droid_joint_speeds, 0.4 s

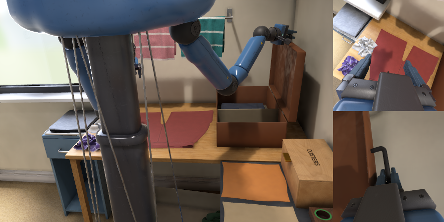R joints 39 35 96 -15 -51 -71, 608 -704 1267, 62 -77 -14, -1 -19 98, 16. L joints -23 10 136 -27 -114 25, 490 144 1106, 57 21 -80, 34 -94 0, 94. Torso joints 728. Base. Camera -977 -334 1516, 91 18 -38, 16 -98 -8

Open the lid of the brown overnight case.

[0.02, 0.02, -0.08, 0.03, 0.03, -0.01, 0.85, -0.01, 0.01, -0.01, -0.01, 0.00, 0.00, 0.00, 0.000, 0.000, 0.000, 0.000]
